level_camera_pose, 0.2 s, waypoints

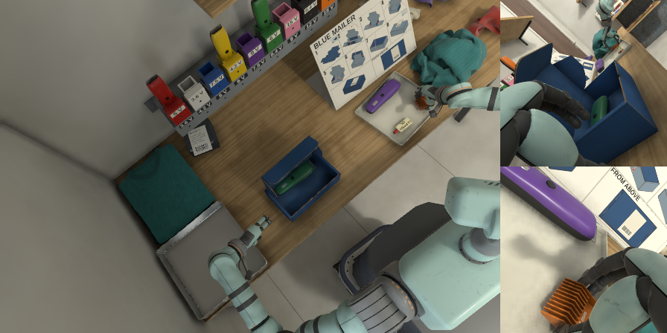R 417 1241 670, 0 100 0, -40 0 91, 42, tips 13 12 105, 18 66 105, 4 66 105. L -179 1148 197, 26 91 34, -55 42 -72, 53, tips 13 -6 105, 18 -72 106, 4 -72 105. Base. Camera 1268, -18 92 34, 98 19 0
R604810417500600500460500591042t500500500i500500500m500500500 L455787299526591534445542428053t500500500i500500500m500500500 B500500500

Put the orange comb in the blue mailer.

R603802417500600500460500591027t501511499i500494500m500496499 Lt500500499m500499500
